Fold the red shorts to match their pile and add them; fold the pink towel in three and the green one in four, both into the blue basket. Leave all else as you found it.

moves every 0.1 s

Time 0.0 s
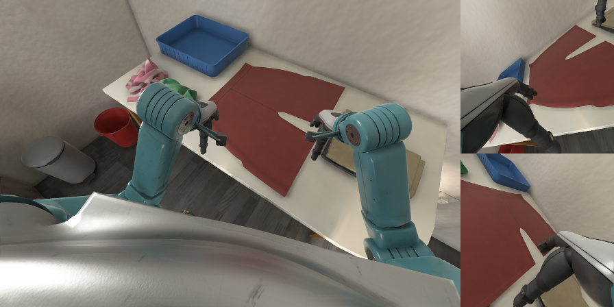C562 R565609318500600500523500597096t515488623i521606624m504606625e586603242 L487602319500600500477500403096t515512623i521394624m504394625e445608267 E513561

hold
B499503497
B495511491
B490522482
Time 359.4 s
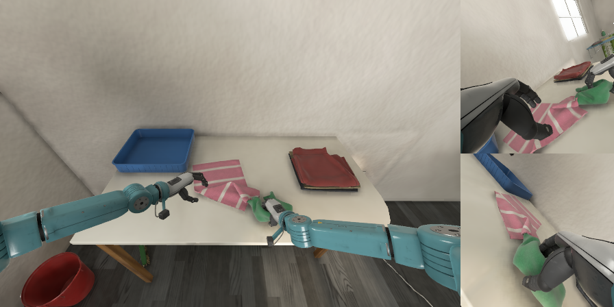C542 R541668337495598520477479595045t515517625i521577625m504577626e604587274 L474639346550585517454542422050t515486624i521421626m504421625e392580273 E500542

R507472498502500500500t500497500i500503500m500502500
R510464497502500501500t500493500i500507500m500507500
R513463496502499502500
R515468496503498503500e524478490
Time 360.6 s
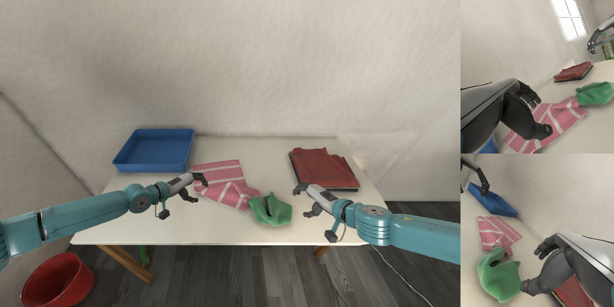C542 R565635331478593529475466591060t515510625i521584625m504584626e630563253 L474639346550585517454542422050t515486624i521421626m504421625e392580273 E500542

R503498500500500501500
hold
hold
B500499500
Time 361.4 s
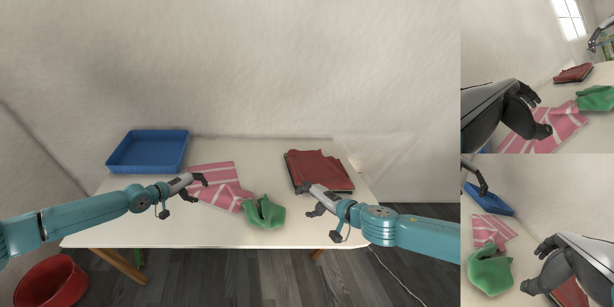C542 R566634331478593529475466591060t515510625i521584625m504584626e629563252 L474639346550585517454542422050t515486624i521421626m504421625e390580272 E500542

B519448499
B519448500
R500500500 B517452500
B514461500
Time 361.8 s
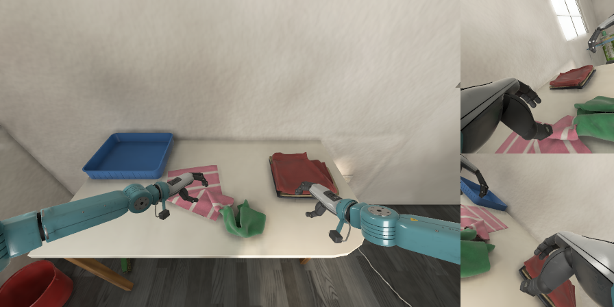C542 R566634331477593529475466591060t515510625i521584625m504584626e628563251 L473639346549585517454542422050t515486624i521421626m504421625e390580272 E500542

B510473499
B504488500
hold
hold
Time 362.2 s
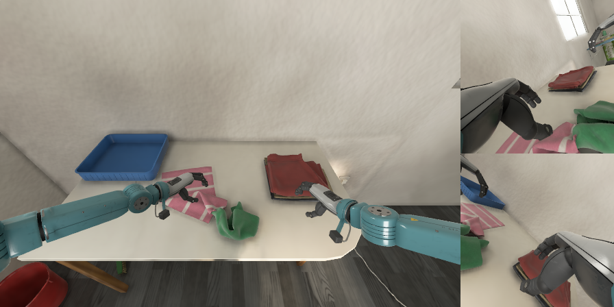C542 R566634331478593529475466591060t515510625i521584625m504584626e631563253 L474639346549585517454542422050t515486624i521421626m504421625e393580273 E500542

hold
hold
hold
hold
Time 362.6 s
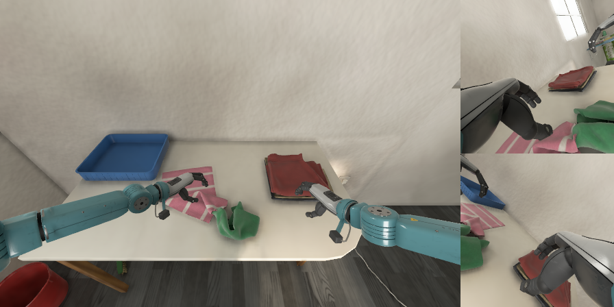C542 R566634331478593529475466591060t515510625i521584625m504584626e631563252 L474639346549585517454542422050t515486624i521421626m504421625e392580273 E500542

hold
hold
hold
L511506502502505505500
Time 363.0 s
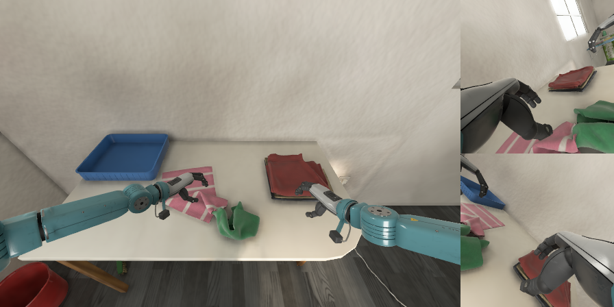C542 R566634331478593529475466591060t515510625i521584625m504584626e631563252 L474639346549586517453542422050t515486624i521421626m504421625e392580273 E500542

L520511503504510510500t500499500
L525513505504512512500
L525514505504512512500e527476538
L525514505505513512500e533473538
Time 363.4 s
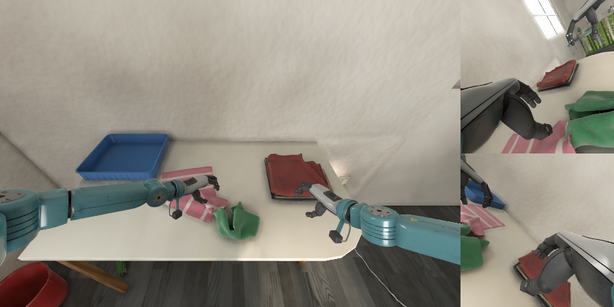C542 R566634331478593529475466591060t515510625i521584625m504584626e631563252 L484645348537592515434537435049t515485624i521421626m504421625e402574285 E500542

L523513506505512512500i500501500m500501500e536477533
L524514504504512512500e540481528
L524514504504512512500t500499500e543482524
L524514504505513513500
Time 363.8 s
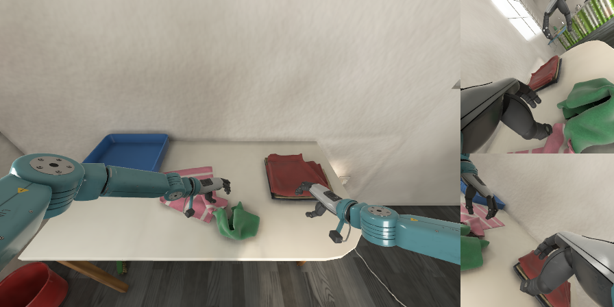C542 R566634331478593529475466591060t515510625i521584625m504584626e631563252 L494652350524596516417528451048t515485624i521422626m504422625e418565298 E500542

L524514505505512513500
L524514505504512512500
L524514504504512512500e553496507
L524513504505512511500e544503500
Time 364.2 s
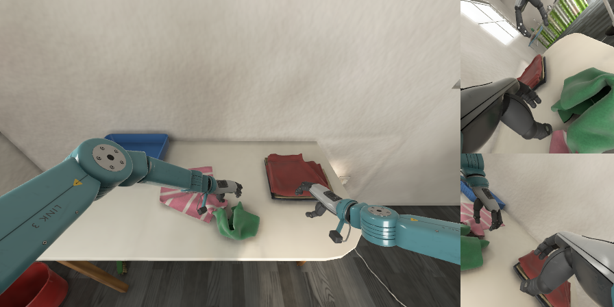C542 R566634331478593529475466591060t515510625i521584625m504584626e631563252 L503658352510598519406515469048t515484624i521422626m504422625e440561303 E500542

L522513503504511511500i500501500m500501500e536511496
L522512503504510510500e532515493
L522512503504510510500e531520489
L517511502504508509500e525519489
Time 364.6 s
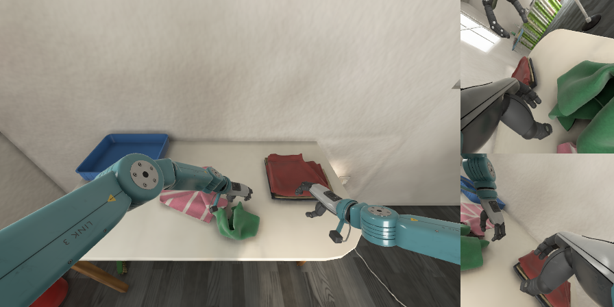C542 R566634331478593529475466591060t515510625i521584625m504584626e631563252 L512663353499597524401503485047t515484624i521423626m504423625e455567300 E500542

L508506502502504505500e513511494
Le503503498
hold
hold
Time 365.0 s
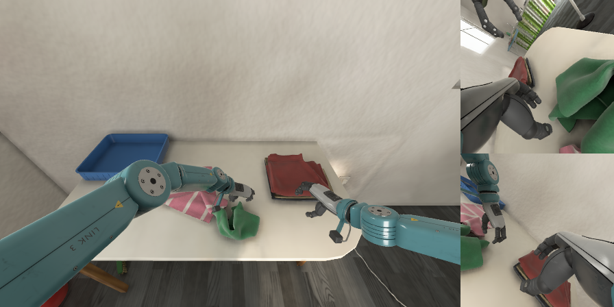C542 R566634331478593529475466591060t515510625i521584625m504584626e631563252 L513664354497597526401500487047t515484624i521423626m504423625e458570298 E500542

hold
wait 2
L499501499
hold
L499500500
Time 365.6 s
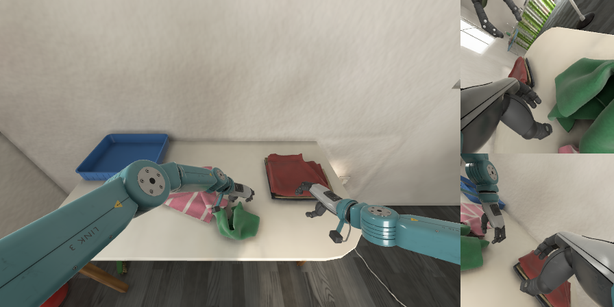C542 R566634331478593529475466591060t515510625i521584625m504584626e631563252 L513664353497597526401500487047t515484624i521423626m504423625e458570298 E500542

hold
hold
L501508499502499500500
L502515499505497499500
L502518498506497498500t500495500i500503500m500502500
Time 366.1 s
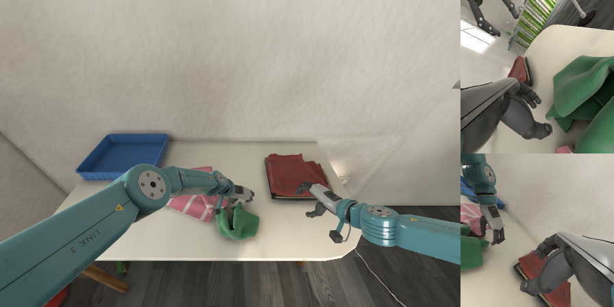C542 R566634331478593529475466591060t515510625i521584625m504584626e631563252 L513667353497596528401501485047t515484624i521423626m504423625e458573297 E500542

L501516499507497497500t500498500i500502500
L500513499506496497500t500496500i500503500
L499509499506496498500t500501500i500500499
Li500499500
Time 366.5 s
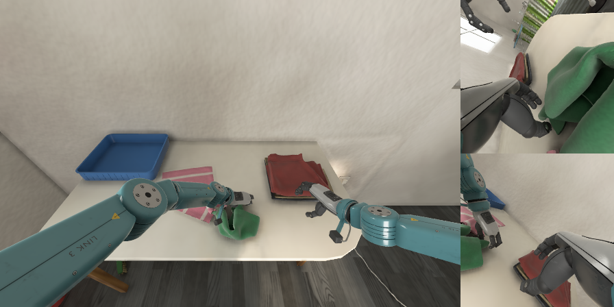C542 R566634331478593529475466591060t515510625i521584625m504584626e631563252 L514672353499593537402506480041t515481624i521426625m504425625e455580294 E500542

L500501500t500501500i500499500
hold
Lt500497500i500503500m500503500
Lt500496500m500501500
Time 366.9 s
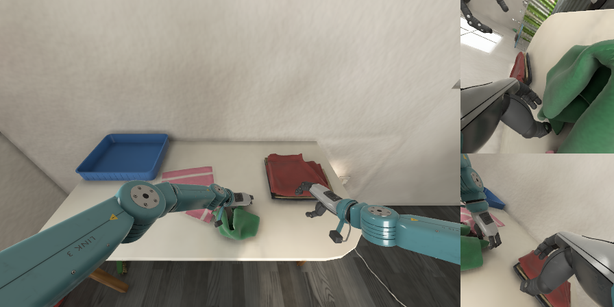C542 R566634331478593529475466591060t515510625i521584625m504584626e631563252 L513672353499593538402507480040t515481625i521426625m504426625e454581294 E500542

Lt501488498i500507499m500504499
Lt500497500i500502500m500501500
Lt501492498i500506499m500504499
Lt500503500i500499500m500500501
Lt500494499i500504500m500502500
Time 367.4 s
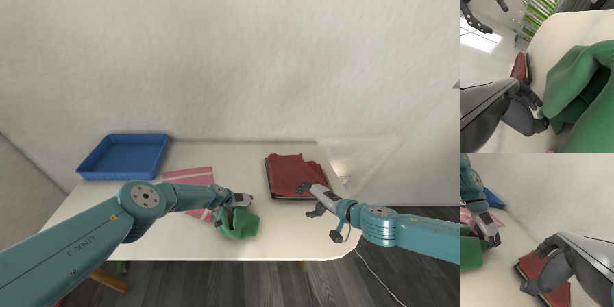C542 R566634331478593529475466591060t515510625i521584625m504584626e631563252 L513672353499593538402507480029t516473623i521431625m504429625e454581294 E500542

Lt499502501i500500501
Lt500498500i500502500
Lt501485496i500510497m500507498
Lt500502500i500501500m500501500
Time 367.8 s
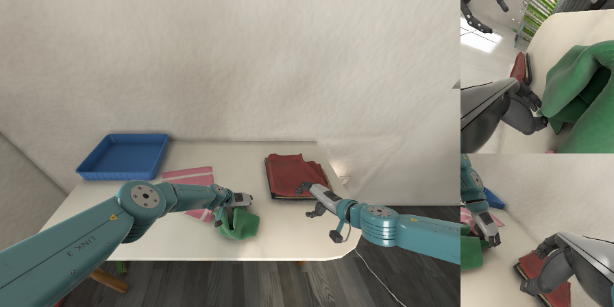C542 R566634331478593529475466591060t515510625i521584625m504584626e631563252 L513672353499593538402507480015t516465622i521438624m504433624e454581294 E500542

Lt500493499i500505499m500502500
Lt501492498i500507499m500503500
Lt502479492i499514495m500507497
Lt503474488i499518493m500511496
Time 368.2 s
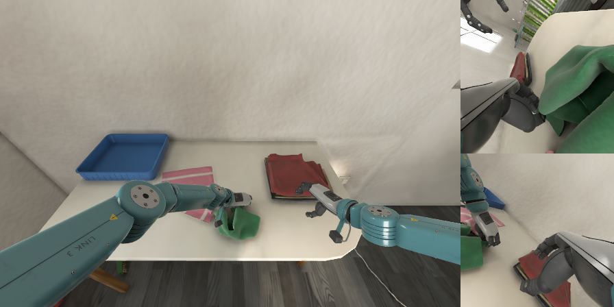C542 R566634331478593529475466591060t515510625i521584625m504584626e631563252 L513672353499593538402507480005t516459621i521442623m504438623e454581294 E500542

Lt503476489i499518493m500509497
Lt503476488i500518492m500507498
Lt503474487i500521491m500508498
Lt503473486i499522490m500509497
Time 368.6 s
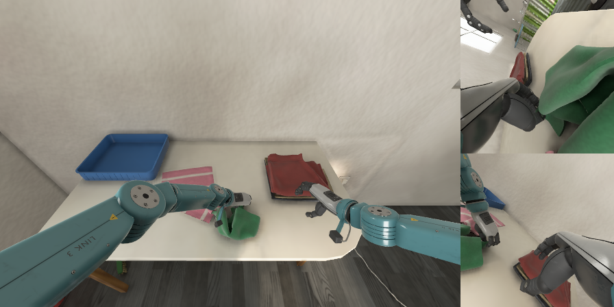C542 R566634331478593529475466591060t515510625i521584625m504584626e631563252 L513672353499593538402507480002t515458621i517441624m504441623e454581294 E500542

hold
Lt505472485i504523490m501509496
hold
Lt505471485i503524490
